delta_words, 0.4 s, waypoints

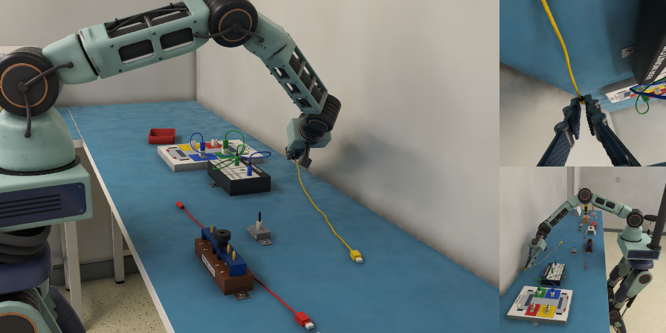R 130 412 1435, -14 57 81, -98 0 -18, 10. Base. Camera 479, 1 30 95, 100 -2 0

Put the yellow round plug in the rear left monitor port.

R left 25 up 57 near 1 tipnear 12 ccw 9 tipright 16 close 10 B500500500
